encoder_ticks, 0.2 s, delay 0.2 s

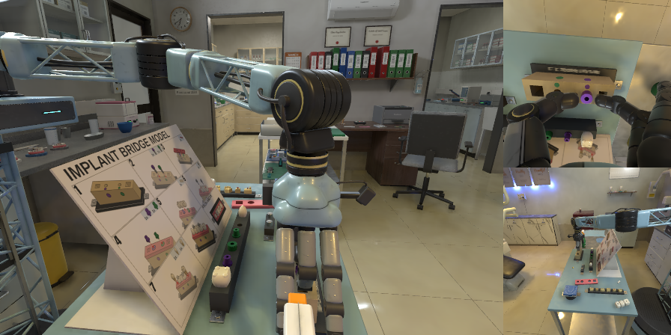R joints -25 92 -80 65 88 80 41, 905 -94 927, 0 0 -100, 14 -99 0, 25, tips 0 -25 157, 30 121 161, 0 23 160, -30 121 160. Torso joints 663. Camera 916 -481 1224, -23 93 -29, 97 23 -1
1768,3094,1133,2789,3046,2963,2519,25,0,-25,157,30,121,161,0,23,160,-30,121,160,663

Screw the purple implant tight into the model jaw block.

1769,3088,1141,2788,3036,2959,2132,25,0,-26,157,30,125,157,0,24,159,-30,124,157,660
